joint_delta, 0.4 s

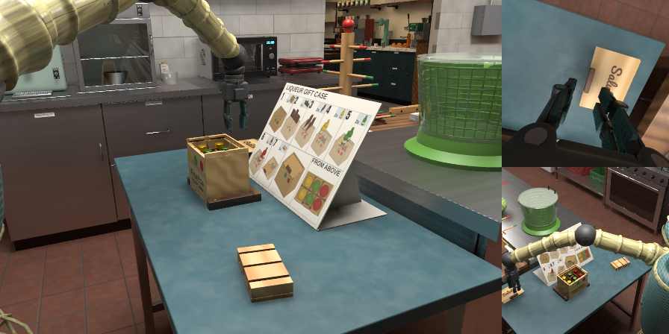R joints 114 -13 3 52 4 -61 -46, 977 -12 104, 0 1 -100, 84 -54 0, 41. Torso joints 643. Base. Camera -126 -859 417, 77 55 -32, 57 -82 -2

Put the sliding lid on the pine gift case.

R475497498454494481494500 B500500500
